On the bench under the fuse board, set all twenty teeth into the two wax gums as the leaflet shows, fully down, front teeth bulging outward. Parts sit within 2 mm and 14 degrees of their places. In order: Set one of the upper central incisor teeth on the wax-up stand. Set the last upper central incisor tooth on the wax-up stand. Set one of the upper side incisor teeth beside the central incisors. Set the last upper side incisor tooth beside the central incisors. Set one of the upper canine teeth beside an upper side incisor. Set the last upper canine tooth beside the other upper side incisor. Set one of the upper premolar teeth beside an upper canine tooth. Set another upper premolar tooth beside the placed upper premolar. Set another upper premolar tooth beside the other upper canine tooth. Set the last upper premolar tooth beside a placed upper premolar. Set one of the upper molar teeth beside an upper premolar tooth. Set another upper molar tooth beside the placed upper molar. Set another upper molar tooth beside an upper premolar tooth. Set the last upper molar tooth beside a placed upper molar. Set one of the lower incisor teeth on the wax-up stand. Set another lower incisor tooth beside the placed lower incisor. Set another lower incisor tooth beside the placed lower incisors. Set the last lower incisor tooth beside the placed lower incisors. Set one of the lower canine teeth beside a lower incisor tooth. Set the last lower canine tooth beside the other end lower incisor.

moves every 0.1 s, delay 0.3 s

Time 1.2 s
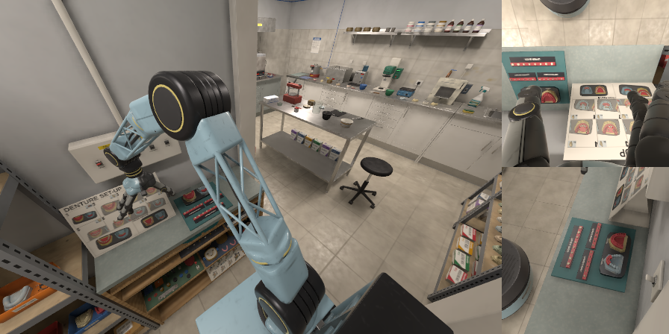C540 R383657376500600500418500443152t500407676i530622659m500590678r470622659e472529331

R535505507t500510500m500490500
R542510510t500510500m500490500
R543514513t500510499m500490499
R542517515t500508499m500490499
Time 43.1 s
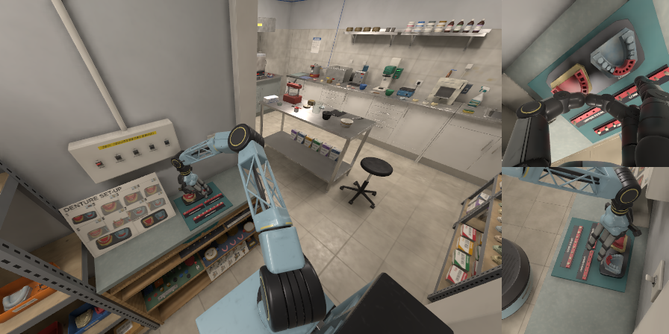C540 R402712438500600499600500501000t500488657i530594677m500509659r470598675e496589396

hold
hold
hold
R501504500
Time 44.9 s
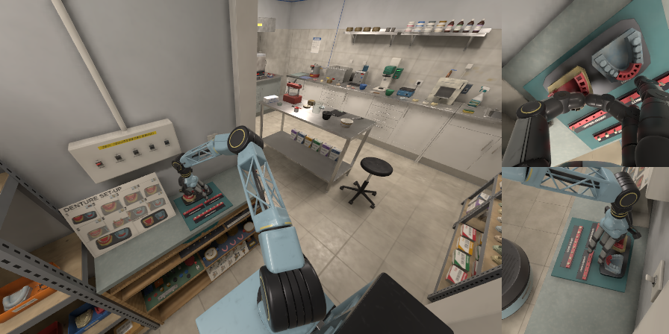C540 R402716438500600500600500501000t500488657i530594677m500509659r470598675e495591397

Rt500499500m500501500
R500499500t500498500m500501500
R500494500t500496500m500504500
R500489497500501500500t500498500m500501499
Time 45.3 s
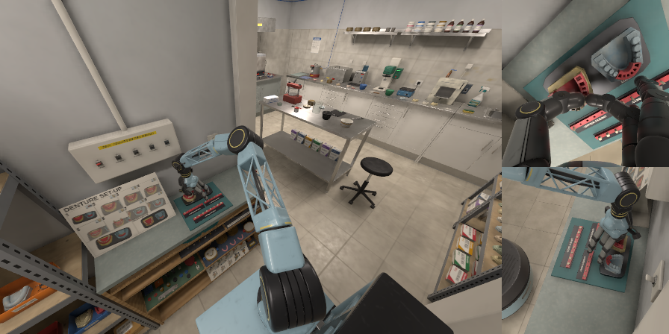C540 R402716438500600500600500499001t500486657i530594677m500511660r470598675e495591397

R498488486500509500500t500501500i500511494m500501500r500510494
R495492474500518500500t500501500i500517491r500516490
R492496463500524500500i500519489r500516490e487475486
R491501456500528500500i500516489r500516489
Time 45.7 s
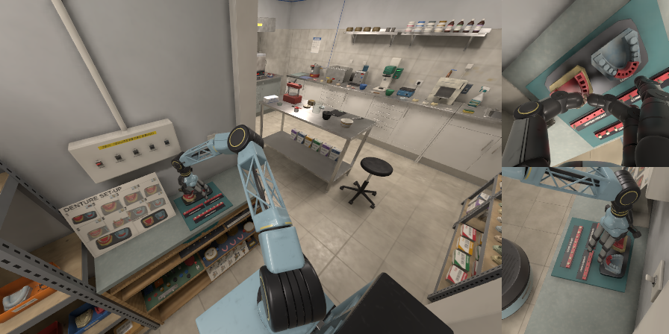C540 R402713437500600500600500497006t500484657i530595677m500513659r470598675e496588395

R491505454500530500500i500513490r500513491
R491510456499531500500i500510492r500509493
R493514466499529500500i500507494r500505496
R495517477500527499500
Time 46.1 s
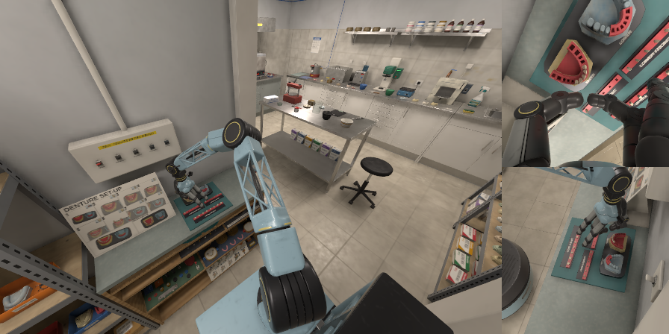C540 R399712421500600501592501460005t500485657i530616664m500513660r470617663e489577389

R498514488500520499500
R498510495500512500500
R500505499r500502498
hold
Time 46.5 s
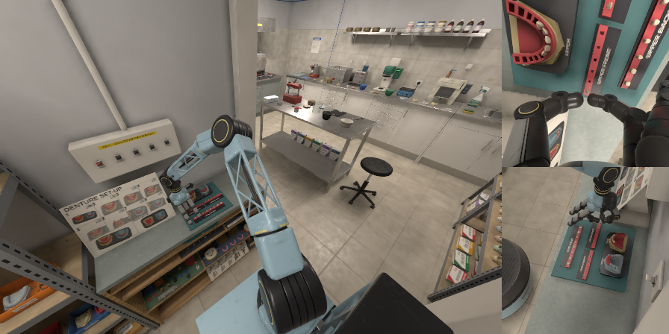C540 R396718407500600500567500426005t500485657i530624657m500513660r470623658e481574384

R500500500500500500500
hold
hold
hold
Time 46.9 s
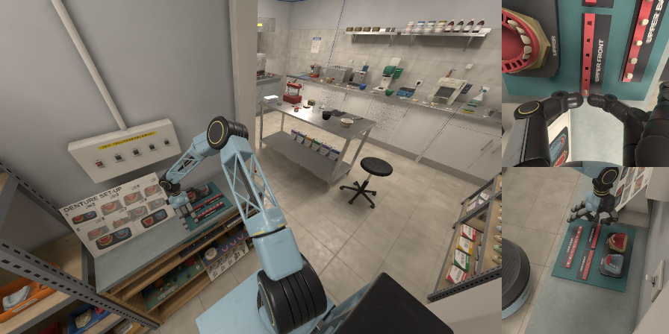C540 R396720407500600500562500421005t500485657i530624657m500513660r470623659e480575384

hold
R501505500
R501511500
R500511500
R500507500
hold
Rt500501500m500499500r500502498
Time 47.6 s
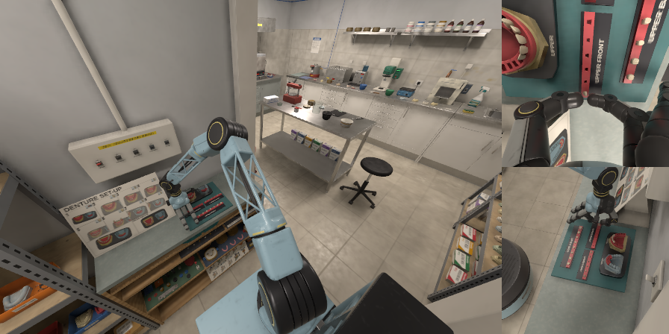C540 R396723407500600500562500422005t500485657i530624657m500513660r470623659e479577385

R500500500500499500500t500504500m500495500
R500500499500498500500
Rt500504500m500495500
R500500500t500500499m500498499r500502498
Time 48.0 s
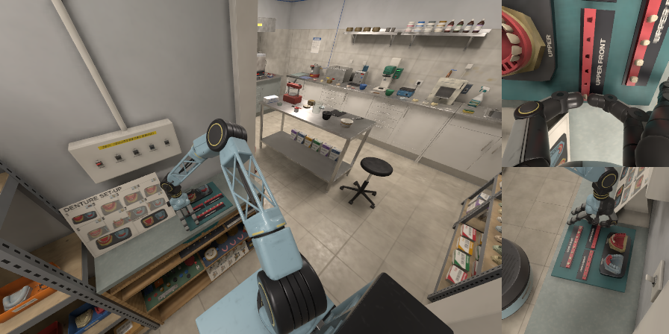C540 R396724407500600500562500422005t500485657i530624657m500513660r470623659e479577385

Rt500503497i500495504m500495496r500499500
Rt500506496i500493506m500491494r500496504
Ri500492506m500490494r500493506
Rt500507497i500492506r500493505
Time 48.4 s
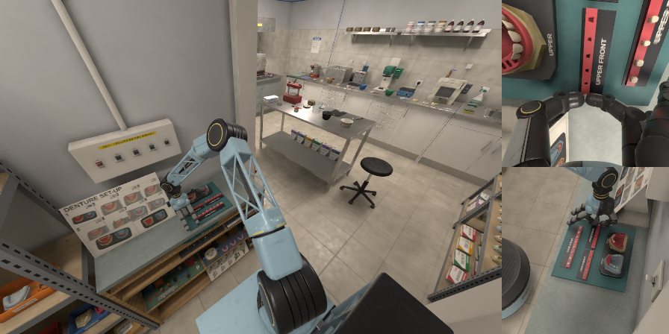C540 R396724407500600500563500423000t500486658i530624657m500510660r470622660e479578385

Rt500507496i500492506r500493505
Ri500492505m500490495r500493505
R500499500i500492505r500493505
R500496500i500492505
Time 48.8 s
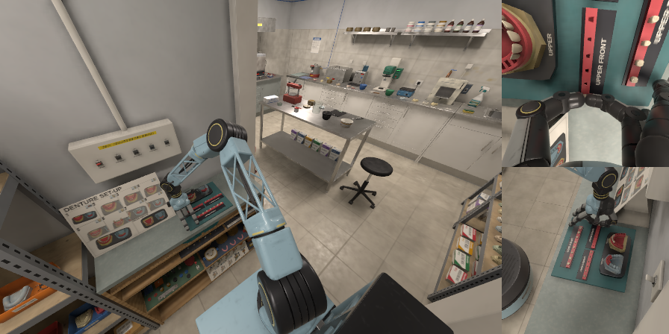C540 R396724407500600500563500423000t500487657i530615664m500509659r470613667e479578385

R500493500i500492505r500498501
R500489500i500492505r500501499
R500486501500501500500i500491504
R501483505500508500500i500492504r500498501
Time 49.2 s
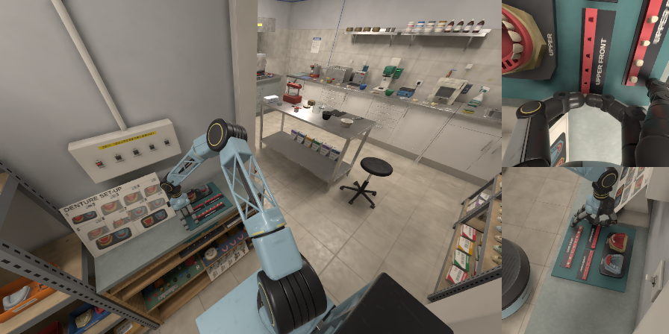C540 R396723407500600500563500423000t500487657i530606670m500509659r470606671e479577385

R503482509499515500500
R504483517499521500500r500496502
R505485524500524500500
R504489529500525500500r500497502e498496497
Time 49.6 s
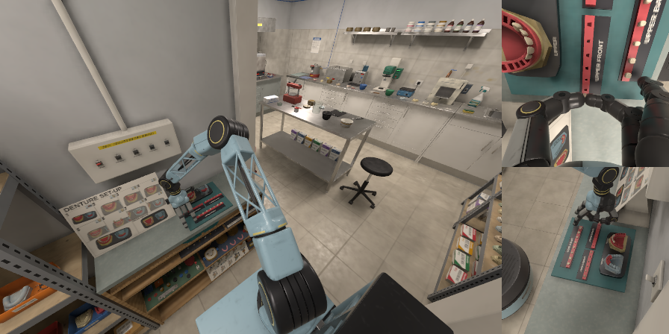C540 R396717408500600500557500418000t500487657i530597675m500509659r470606671e481572383

R501492530500526500500r500496502e495500498
R498496530500526500500
R495499530501525500500r500499500
R494501524501523500500r500498500e492512503
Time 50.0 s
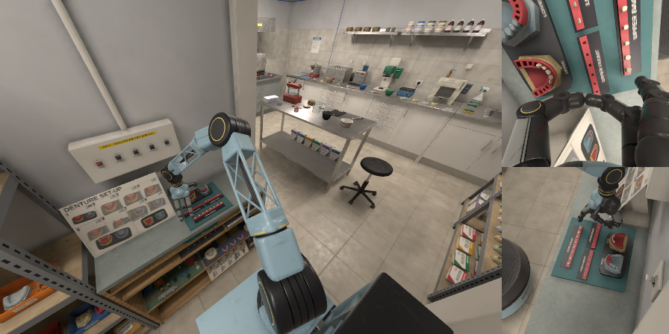C540 R398711419500600500525500403000t500487657i530595676m500509659r470602673e481571383

R493502516500519500500e497515507
R495503509500513500500t500507496r500496502e499511506
R497501506501508500500e498505502
R498500501501504500500
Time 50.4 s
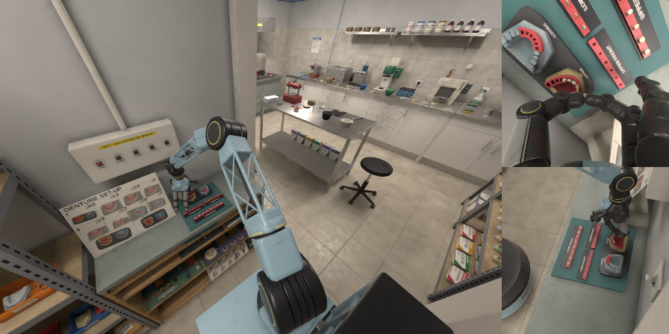C540 R396711430500600500488500401000t500487657i530595676m500509659r470598675e479576384

R499500500
hold
hold
hold
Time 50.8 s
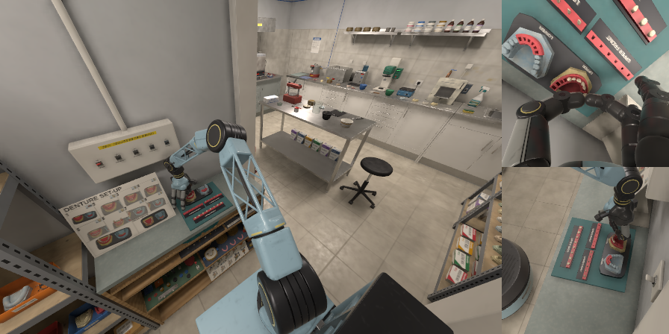C540 R394711432500600500477500403000t500487658i530595676m500509659r470596676e478578385

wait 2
R500504500
R501509500
R501509501
R500505501
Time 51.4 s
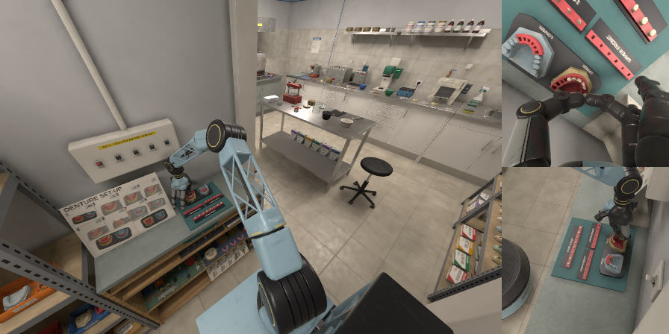C540 R394712432500600500478500403000t500487658i530595676m500509659r470595676e478578385

R500503500
R500503500
R500502500
R500501500
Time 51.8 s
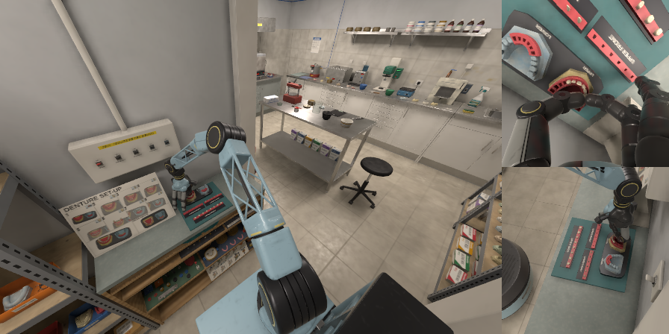C540 R395715432500600500478500403000t500487658i530595676m500509659r470595676e478580386

hold
R500500500
hold
hold
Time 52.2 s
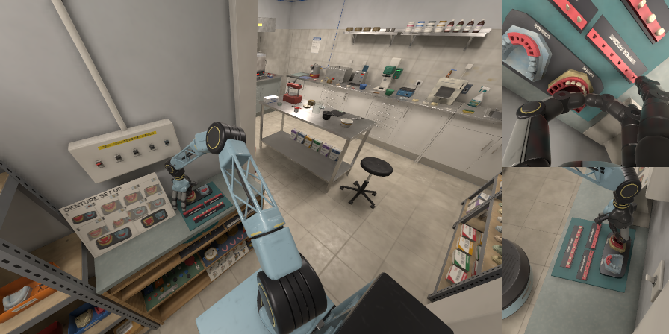C540 R395716432500600500478500403000t500487658i530595676m500509659r470595676e477580386

R500500500500499500500t500504498m500495498
R500500500500498500500t500500499m500499500
Rt500499500m500501500
hold
Rt500499500m500501500
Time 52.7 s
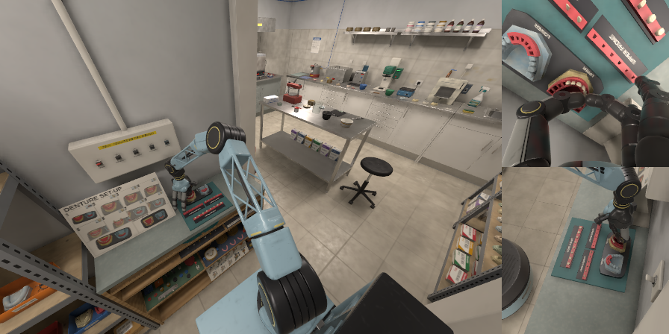C540 R395716432500600500479500402000t500487658i530595676m500509660r470595676e478580386

R500499500t500498500m500501500
R500494500t500495500m500504500
R502489499500499500500t500498500m500502499
R513489494499493500500i500510495m500502500r500510495
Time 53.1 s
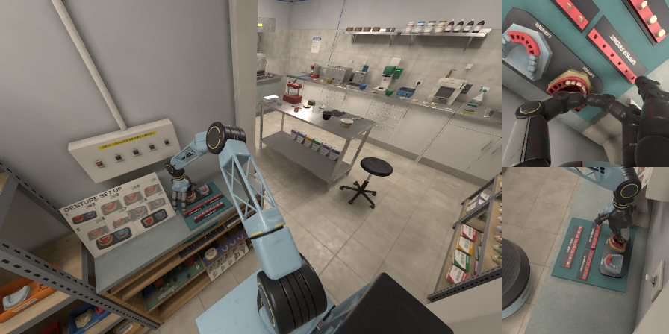C540 R395716432500600500479500402002t500486658i530595676m500511660r470595676e478580386

R526492489497486500500t500501500i500517491r500517491
R538495485496481499500i500517490r500521487
R543498482496478499500i500516489r500518487
R544501480496477499500i500514489
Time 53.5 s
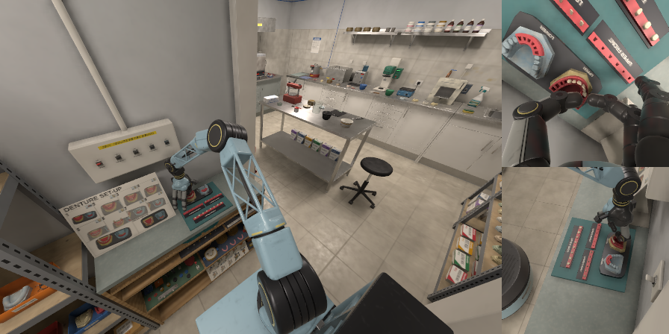C540 R398712430500600499487499401007t500483658i530600674m500513660r470600674e484576386

R545503480496476498500i500511492r500509492
R545506481496476497500i500507495r500509492
R543510481496477497500
R535513485497478497500r500505496
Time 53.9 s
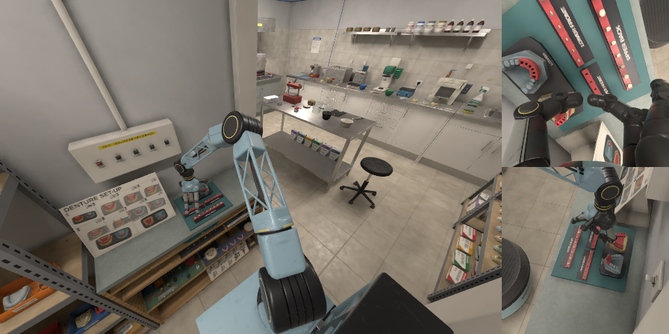C540 R416711423502600495519495402006t500484658i530620661m500513660r470618663e498570387

R525513489497479497500i500500499r500504496
R514512493497485498500i500502498r500502498
R507510497498491499500i500503497
R502506499499496499500
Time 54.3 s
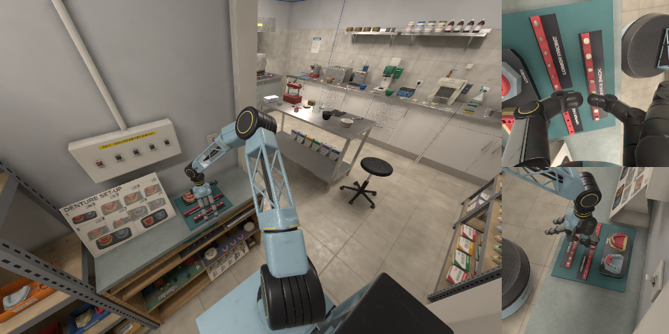C540 R432716415508599493551490415006t500484658i530623659m500513660r470623658e507569389

R500502500500499499500
hold
hold
hold
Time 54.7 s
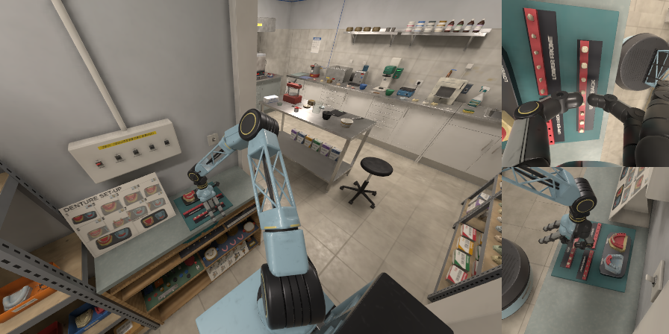C540 R435719414511599492561487422006t500484658i530622659m500513660r470625657e507572390

hold
hold
R500506500
R500511500
R500511500
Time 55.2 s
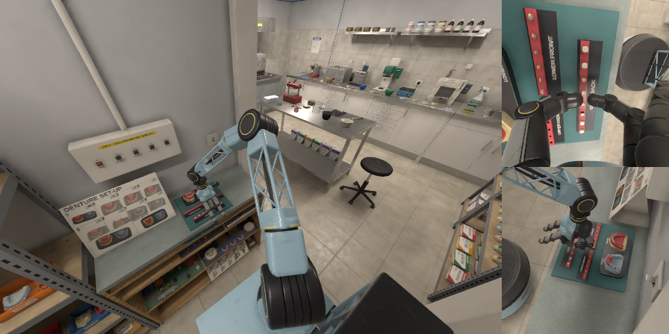C540 R436719414511599492561487422006t500484658i530622659m500513660r470625657e507572390

R500507500t500501500i500503497m500499500
R500503500500499500500t500505500m500495500
R500501500500498500500
Ri500503497m500495500
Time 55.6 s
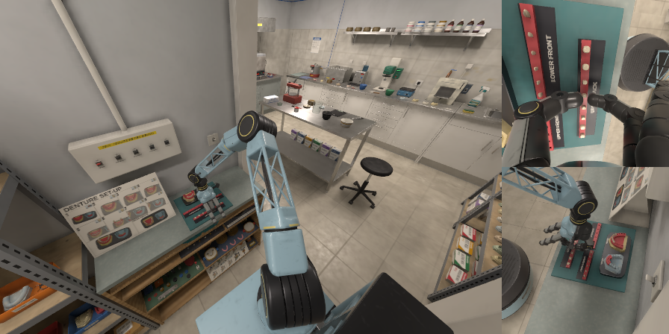C540 R436723414511599492561486422006t500484658i530622659m500513660r470625657e506574391

Rt500500499m500498499r500499501
Rt500502498i500500499m500496497r500495505
Rt500503497i500495504m500495496r500493506
Rt500504498i500493506m500494497r500493506
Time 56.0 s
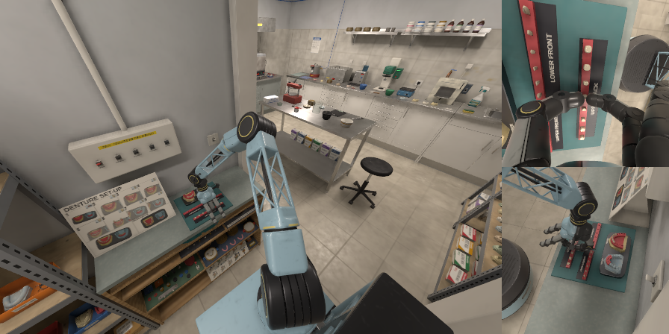C540 R435723414511599492562487423002t500486659i530621660m500511661r470625657e506575392

Ri500494505r500492506
Ri500495503r500492506
Rt500504498i500496503r500492506
Ri500498501r500492505
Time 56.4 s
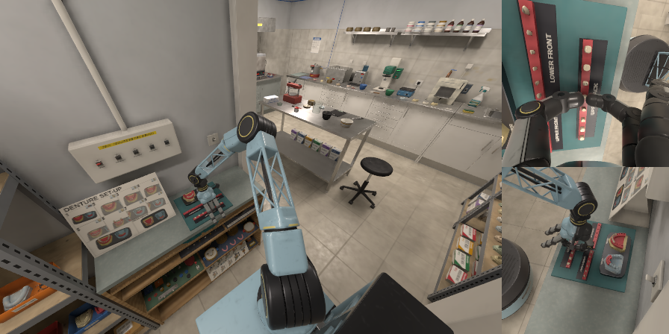C540 R436724414511599492562487423002t500486658i530614666m500511660r470618663e506575392

Ri500501499r500492505
hold
R500497500i500497502r500493504
R500493500i500495503
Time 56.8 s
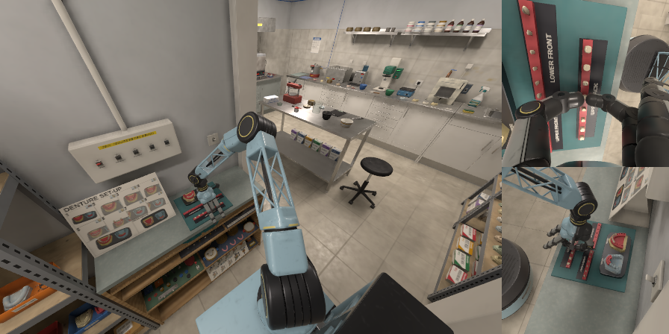C540 R436724414511599492562487423001t500486658i530607671m500511660r470608670e506575392

R500488500
R499485500500498500500
R492482505500491499500i500498501r500498501
R483479511500482499500
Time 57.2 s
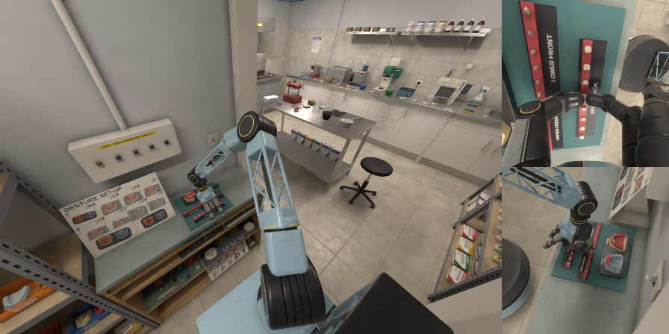C540 R436722414511599492562487423001t500486658i530605672m500511660r470601674e507573391

R471480518500474498500
R465484523501470497500i500498501r500498500
R461489525501469497500e471516502
R460492527502468498500r500498501
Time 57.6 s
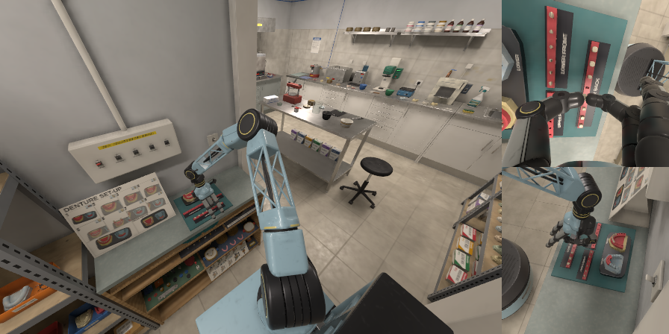C540 R431713417513599494576486436002t500486658i530602673m500511660r470599675e504573390

R460495528502468499500i500498501r500497501
R463499528502469499500
R471504524503472498500
R479505518503475499500
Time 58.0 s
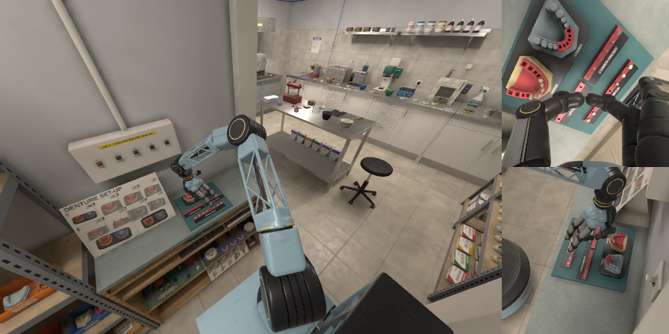C540 R414709429518598503596483477002t500486658i530601674m500511660r470597675e493581392

R487504511502482500500
R494504507502490501500
hold
R500501501501499500500
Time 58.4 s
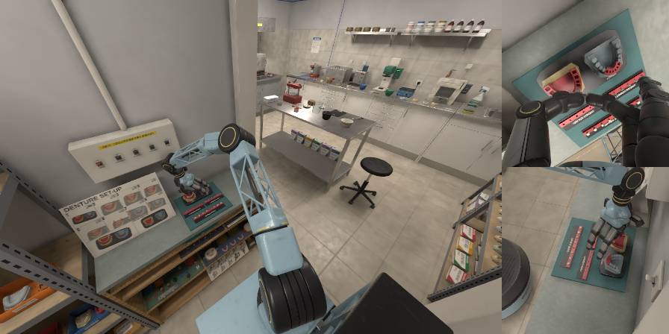C540 R403710438517598512597481516002t500486658i530599675m500511660r470594676e487588393

hold
R500500500
hold
hold
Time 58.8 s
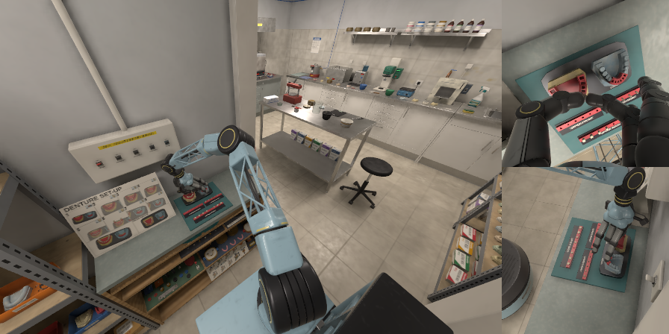C540 R402711440516598514596481521002t500486658i530599675m500511660r470594676e486589393

hold
R500504501
R500508501
R500508500
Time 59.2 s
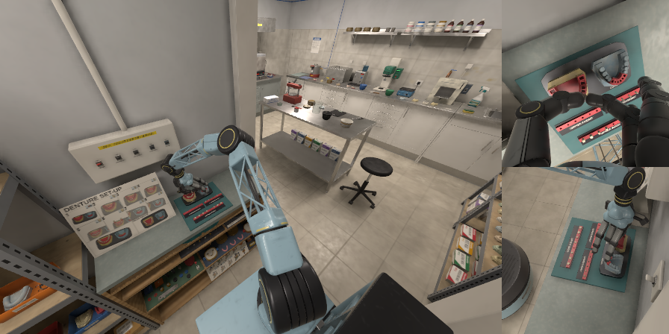C540 R402711440516598514596481521002t500486658i530599675m500511660r470594676e486588393

R500506499
R500504499
R500504499
hold
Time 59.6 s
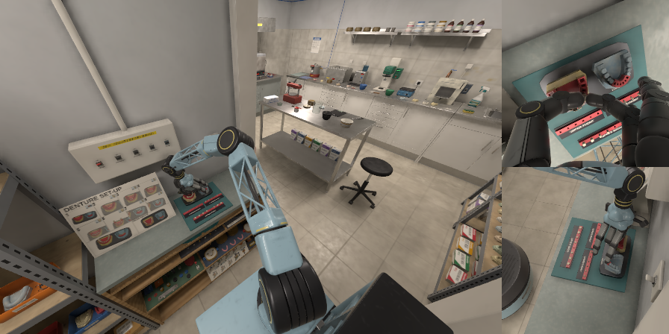C540 R402713440516598514596481521002t500486658i530599675m500511660r470594676e486590393

hold
R500500500
hold
hold
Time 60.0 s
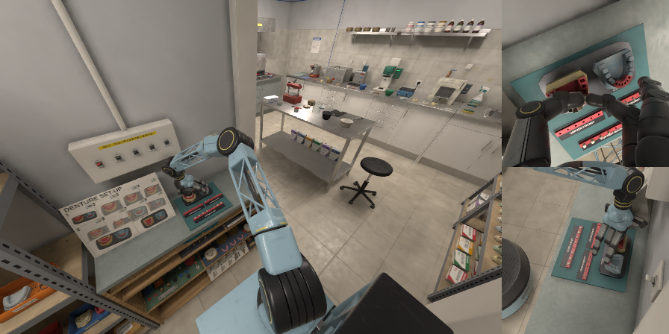C540 R402714440516598514596481521002t500486658i530599675m500511660r470594676e485591393

R500500500500501500500t500502499m500497498
R500500500500502500500t500499500m500499500
Rm500501500
hold
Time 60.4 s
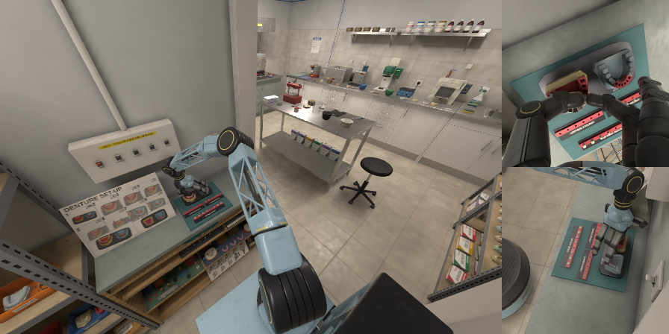C540 R402714440516598514596481521002t500486658i530599675m500511660r470594676e485591393

Rt500498500i500502499m500503500r500502499
R500499500t500497500i500508495m500504500r500510495
R500494500t500495500i500515491m500505500r500520489
R502489499500501500500t500500499i500519487m500501500r500520488
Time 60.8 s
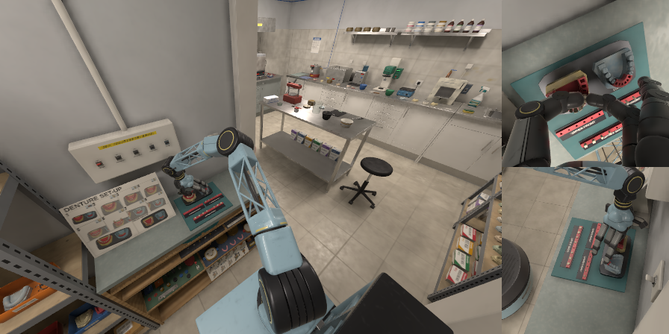C540 R402714440516598514596481519004t500485658i530600675m500512660r470594676e485591393

R512490493499509501500t500501500m500499500r500515490
R524494487499518501500r500511492
R535497483498525501500i500505496r500508494
R540500478498528502500r500507495
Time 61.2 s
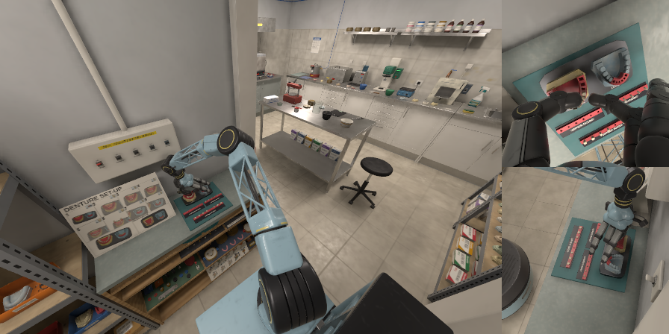C540 R404711438516598513597482514009t500483658i530617664m500515660r470615665e487588393

R544502477498530502500i500505496
R544504477498531502500i500505496r500502498
R543507477497531502500
R541510478497530502500
